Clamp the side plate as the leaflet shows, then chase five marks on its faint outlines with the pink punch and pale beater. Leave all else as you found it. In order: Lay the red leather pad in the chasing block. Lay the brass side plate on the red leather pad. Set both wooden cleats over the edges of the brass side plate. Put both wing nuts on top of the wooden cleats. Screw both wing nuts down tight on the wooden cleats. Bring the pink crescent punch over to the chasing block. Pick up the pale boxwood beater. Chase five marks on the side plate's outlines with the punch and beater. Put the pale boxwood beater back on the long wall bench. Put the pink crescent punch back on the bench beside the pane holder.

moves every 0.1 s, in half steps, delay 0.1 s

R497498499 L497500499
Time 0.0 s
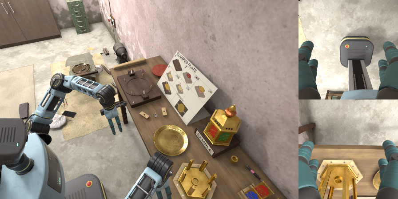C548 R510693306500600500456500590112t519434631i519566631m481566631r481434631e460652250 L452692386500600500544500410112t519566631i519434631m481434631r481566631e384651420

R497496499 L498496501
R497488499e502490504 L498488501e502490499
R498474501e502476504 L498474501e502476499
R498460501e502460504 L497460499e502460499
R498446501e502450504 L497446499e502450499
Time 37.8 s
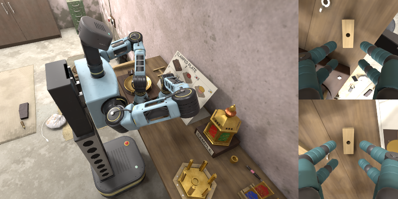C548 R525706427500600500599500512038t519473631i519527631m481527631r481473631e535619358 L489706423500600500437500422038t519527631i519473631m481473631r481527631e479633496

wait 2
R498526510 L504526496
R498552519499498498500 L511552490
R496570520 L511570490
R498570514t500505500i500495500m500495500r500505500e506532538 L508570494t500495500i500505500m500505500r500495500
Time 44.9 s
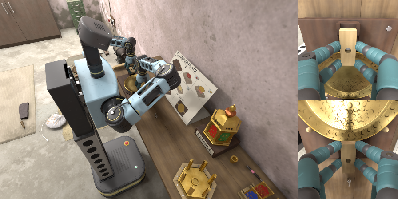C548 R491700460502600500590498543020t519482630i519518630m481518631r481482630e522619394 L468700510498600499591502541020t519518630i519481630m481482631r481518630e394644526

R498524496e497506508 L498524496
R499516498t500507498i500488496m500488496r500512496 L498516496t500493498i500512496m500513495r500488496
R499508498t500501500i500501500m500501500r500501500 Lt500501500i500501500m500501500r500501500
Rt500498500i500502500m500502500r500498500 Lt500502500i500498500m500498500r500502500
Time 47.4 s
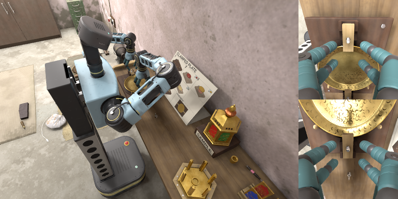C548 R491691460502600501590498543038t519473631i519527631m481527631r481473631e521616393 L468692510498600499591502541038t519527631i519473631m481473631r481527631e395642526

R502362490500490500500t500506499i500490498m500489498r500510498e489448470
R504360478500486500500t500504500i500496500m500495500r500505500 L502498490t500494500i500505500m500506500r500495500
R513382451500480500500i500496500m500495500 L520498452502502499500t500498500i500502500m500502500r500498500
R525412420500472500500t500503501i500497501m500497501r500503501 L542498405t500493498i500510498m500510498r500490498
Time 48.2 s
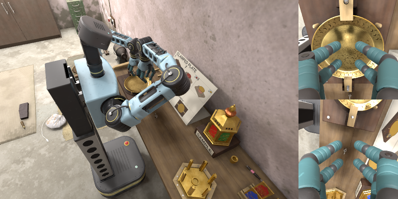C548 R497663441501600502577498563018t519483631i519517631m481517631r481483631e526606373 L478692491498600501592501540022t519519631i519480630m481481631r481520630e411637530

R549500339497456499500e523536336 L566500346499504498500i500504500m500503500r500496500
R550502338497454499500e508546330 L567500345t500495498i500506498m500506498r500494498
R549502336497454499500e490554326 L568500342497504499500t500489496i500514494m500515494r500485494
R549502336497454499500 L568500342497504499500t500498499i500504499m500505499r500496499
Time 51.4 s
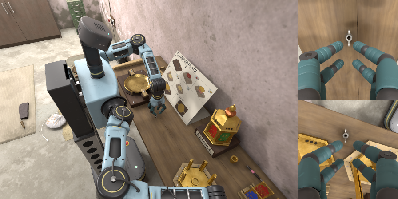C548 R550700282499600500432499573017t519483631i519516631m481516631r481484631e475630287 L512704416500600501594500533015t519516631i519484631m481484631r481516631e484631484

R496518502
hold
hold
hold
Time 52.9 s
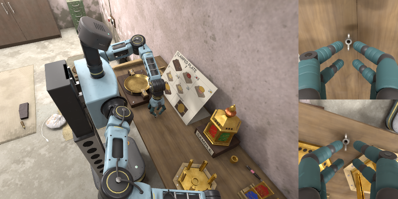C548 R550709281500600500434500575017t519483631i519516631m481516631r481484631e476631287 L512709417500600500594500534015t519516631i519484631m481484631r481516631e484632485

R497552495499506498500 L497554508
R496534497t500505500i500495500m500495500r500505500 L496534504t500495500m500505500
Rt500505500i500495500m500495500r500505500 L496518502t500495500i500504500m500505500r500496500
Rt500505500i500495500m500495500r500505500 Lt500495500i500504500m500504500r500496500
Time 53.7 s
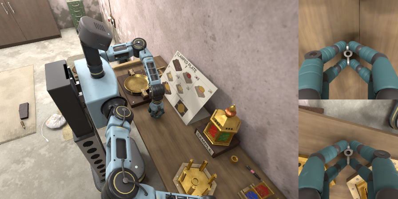C548 R550718280500600500437500578001t519492632i519509632m481509632r481491632e479633287 L512718419499600500594501534001t519507632i519490631m481492632r481509631e484637485

R498496501t500530477i500457461m500457461r500543461 L498496501t500477485i500534477m500533476r500467477
R498490501t500529479i500459463m500458463r500542463 L498490501t500470477i500542463m500542461r500459463
R498478501i500459463m500459463r500541463 L496480502t500471479i500541464m500541463r500460465
R498468501t499528480 L496470502
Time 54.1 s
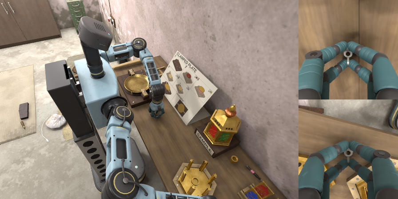C548 R550717280500600500437500578000t519494630i519507630m481506630r481493630e479633287 L512717419499600500594501534000t519505629i519492630m481494630r481507630e484637485

R498456501 L498458501r500461466
R496450502 L498450501
R496458502 L498460501
hold
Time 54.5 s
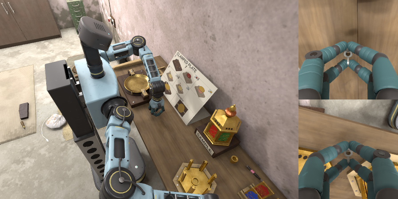C548 R550711280500600500437500578000t519494630i519507630m481506630r481493630e477632287 L512711419500600500594500534000t519505629i519492630m481494630r481507630e484634486

hold
L497496499
hold
hold
R497446499500496500500e493500499
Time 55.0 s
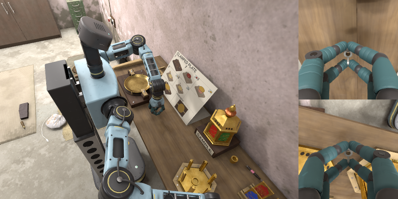C548 R550709280500600500437500578000t519494630i519507630m481506630r481493630e477631287 L512709418499600500594501534000t519505629i519492630m481494630r481507630e483633487

R499396498500492500500e484498499
R498354496500490500500e480488501 Lt500473481
R496344502500488500500e487488502
R496354518500482500500
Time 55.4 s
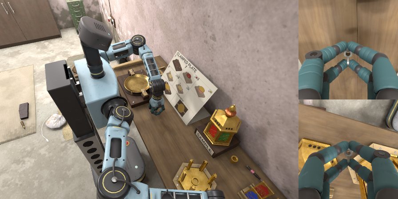C548 R550697280500600500435500576000t519494630i519507630m481506630r481493630e474630287 L512709418499600500594501534000t519505629i519492630m481494630r481507630e483633487

R492376542501476502500t500527481
R489412580501464502500
R485442613501456502500 L496494509499496498500
R482468641500448500500 L483470542499478498500
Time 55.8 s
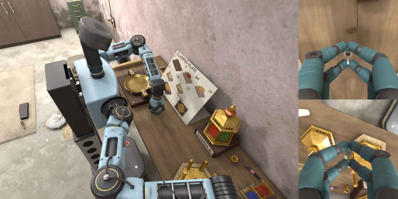C548 R550676285500600500426500567000t519494630i519507630m481506630r481493630e473628288 L512709418499600500594501534000t519505629i519492630m481494630r481507630e483633487

R480482656500444500500 L467442582500454500500
R476492666501442502500 L456420612500436500500
R476496669503442501500 L449412625500428500500
R472502666503440501500 L447412630501426502500
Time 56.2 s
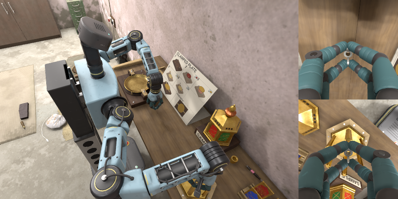C548 R547672308500600499410501543000t519494630i519507630m481506630r481493630e474628288 L508702428500600499586500551000t519505629i519492630m481494630r481507630e478628496

R467508665503440501500 L445418631501424502500
R464514664503440501500 L444436633501422502500
R460516666503442501500 L441454635501420502500
R460518666503442501500 L438478639501420502500
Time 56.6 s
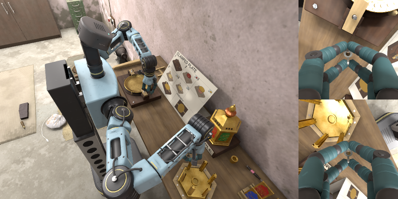C548 R543673334500600499401500512000t519494630i519507630m481506630r481493630e483631288 L501689449501600499558500581000t519505629i519492630m481494630r481507630e461622513

R458518665503440501500 L437494642501418502500
R458520665503440501500 L436506644501418502500
R458520665503440501500e649568586 L436512644501418502500e348542545
R454520662502442499500e646566608 L435514642501418502500e349544529
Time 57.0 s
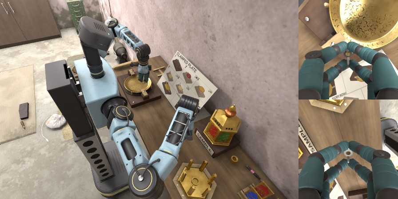C548 R537676359500600499402500480000t519494630i519507630m481506630r481493630e502638294 L491687471501600499518501598000t519505629i519492630m481494630r481507630e438625526

R450518658502442499500i500459462m500459462e634558627 L435514642501418502500
R441518649502444499500e614536633 L435514642501418502500
R433518642502444499500e595510631 L435514642501418502500
R427518635502446499500e579490635 L435514642501418502500t500473482i500541464m500541462
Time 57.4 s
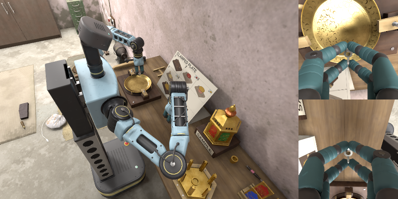C548 R530680385500600499413500451000t519494630i519507630m481506630r481493630e524648312 L482689493501600499473501596000t519505629i519492630m481494630r481507630e413633530

R423518631500446500500e568482636 L438514634502422504500
R419518628501446502500e555476640 L453510598502444504500
R420520626501448502500e542476645 L472506556
R420520626503448501500e526482650 L487502522503486501500
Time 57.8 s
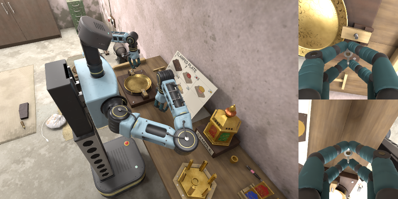C548 R518683406500600499431499427000t519494630i519507630m481506630r481493630e536646334 L472691514501600499437501578000t519505630i519492630m481494630r481507630e397642527

R420520626503448501500e514492652
R420520626503446501500
R418520626503446501500
R421520627503446501500
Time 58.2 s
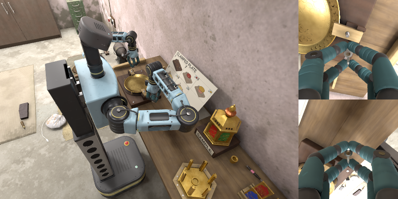C548 R506686426500600499455499411000t519494630i519507630m481506630r481493630e539644359 L471692517500600500432500574000t519505630i519492630m481494630r481507630e395644526

R420520626503448501500
R420520626503448501500
R424518619503450501500
R443514587503464501500
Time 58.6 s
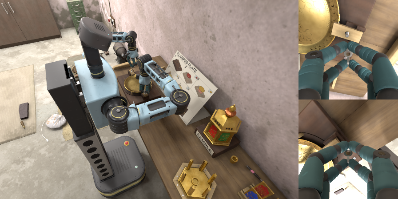C548 R493689447500600498483498402000t519494630i519507630m481506630r481493630e533644383 L471692518500600500432500574000t519505630i519492630m481494630r481507630e395644526

hold
R487502518t500527482
hold
R500498500503498501500
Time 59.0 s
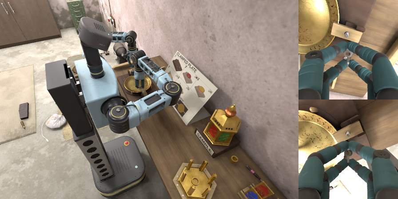C548 R486691458500600499498499400000t519494630i519507630m481506630r481493630e527645394 L471692518500600500432500574000t519505630i519492630m481494630r481507630e395644526

L499498498
R499500498
hold
hold
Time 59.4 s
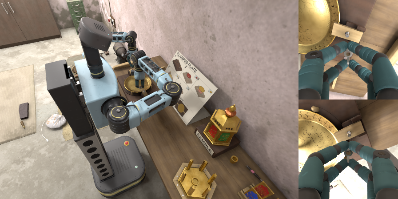C548 R486691458500600500499500400000t519494630i519507630m481506630r481493630e527645394 L471692518500600500432500574000t519505630i519492630m481494630r481507630e395644526

R500500496 L500498496
R502500495 L502496495
hold
hold
R500500496 L500498496
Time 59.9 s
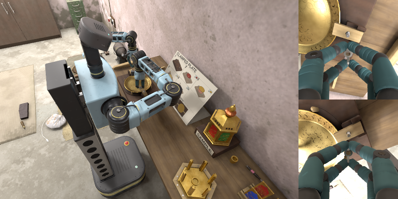C548 R486691458500600500499500400000t519494630i519507630m481506630r481493630e527645394 L471692517500600500432500574000t519505630i519492630m481494630r481507630e395643526

Lt500474483i500541463m500541461
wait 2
R510502497 L490502489
R523506497 L481506480
R532510497 L474510475
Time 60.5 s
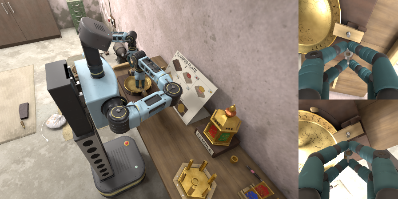C548 R486691457500600500499500400000t519494630i519507630m481506630r481493630e527645393 L471692517500600500432500574000t519505630i519492630m481494630r481507630e395644526

R534510496502500499500t500526483i500459461 L471512474
R525510496 L478512480
R513512495 L487512487
R505514497 L495512494
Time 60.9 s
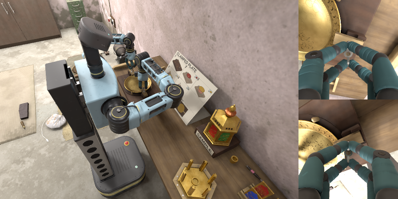C548 R492693457500600500499500400000t519494630i519507630m481506630r481493630e529646391 L467694513501600500432500574000t519505630i519492630m481494630r481507630e392646524

R501516497 L496514497
R499516498 L498516496
R498516496 L498516496
R498516496 L498516496
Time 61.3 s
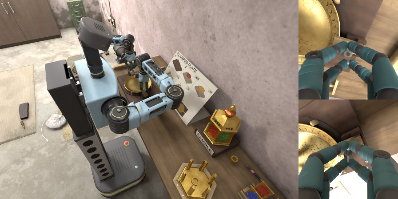C548 R492695457500600500499500400000t519494630i519507630m481506630r481493630e529647390 L467696513500600500432500574000t519505630i519492630m481494630r481507630e391646524

R499514498500508500500 L499514498500508500500
R499508498500550500500 L499508498500548500500
R499504498500596500500 L499502498500596500500
R499500498500632500500 L499500498500632500500
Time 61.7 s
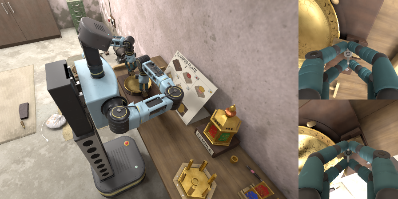C548 R492698457500600500493500400000t519494630i519507630m481506630r481493630e529648390 L467698513500600500437500578000t519505630i519492630m481494630r481507630e391646524

R501498497500650500500e497504504 L499500498501650502500
R499498498500656500500 L499500498501656502500
R499498498501660497500 L499500498502660499500e502502499
R499498498499660498500 L499500498502660499500
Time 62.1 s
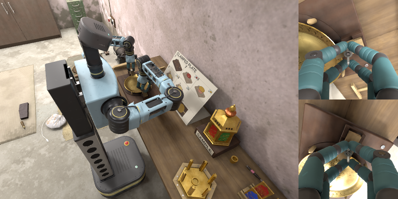C548 R492698457500600500426500433000t519494630i519507630m481506630r481493630e529650390 L467699513500600500508500600000t519505630i519492630m481494630r481507630e391646524

R499498498499660498500 L499500498502660499500
R501498497500660500500e498508501 L499500498500660500500
R501498497500660500500 L499500498500660500500e502502499
R501498497500660500500 L499500498500660500500
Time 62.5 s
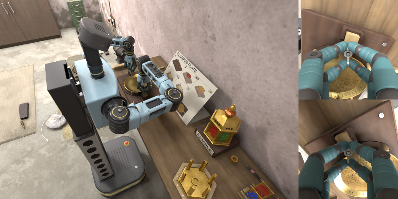C548 R492698457500600500401500513000t519494630i519507630m481506630r481493630e528652391 L467699513500600500581500558000t519505630i519492630m481494630r481507630e391646524

R501498497500660500500 L499500498502660499500
R501498497500660500500 L499500498502660499500
R501498497500660500500e496510502 L499500498500660500500
R501498497500660500500 L499500498500660500500e499502498
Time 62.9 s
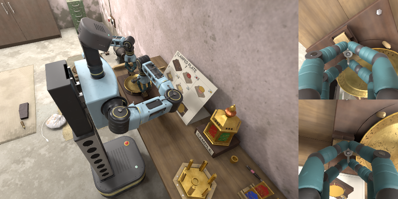C548 R492698457500600500447500585000t519494630i519507630m481506630r481493630e528654391 L467699513500600500597500475000t519505630i519492630m481494630r481507630e391646524

R501500497500660500500t500520488i500466473m500466474r500534474 L499500498500660500500t500480488i500534475m500534473r500467476
R501500497500660500500t500507496i500487493m500487493r500513493e501502497 L499500498500660500500t500493497i500513494m500513493r500488494
R501500497500660500500t500499500i500501500m500501500r500499500e504484498 L499500498500660500500t500501500i500499500m500499500r500501500
R501500497500660500500t500497500i500503500m500503500r500497500 L499500498500660500500t500503500i500497500m500497500r500503500
